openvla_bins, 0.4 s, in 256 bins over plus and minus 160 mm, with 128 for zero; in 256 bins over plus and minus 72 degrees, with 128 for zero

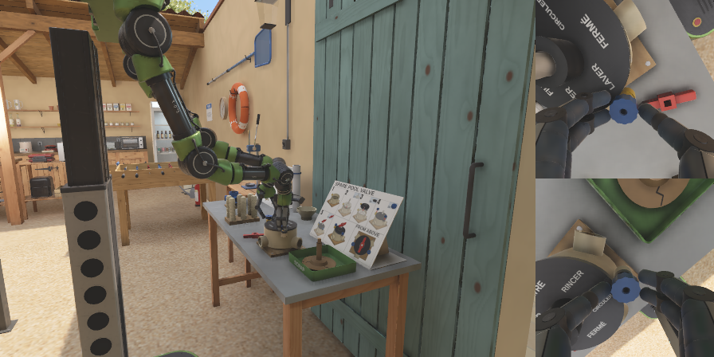R 68 197 1240, -2 100 8, -28 7 -96, 31, tips 0 -24 145, 12 23 146, -12 24 147. L 3 173 1386, 10 99 14, -93 4 35, 30, tips 0 24 145, 12 -24 147, -12 -22 146. Base. Camera 1329, -1 -99 -17

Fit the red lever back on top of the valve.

124 101 110 138 116 90 98 128 125 128 128 131 128 128 130 128 124 105 125 135 107 98 125 128 137 128 128 120 128 128 120 128 128 128 128
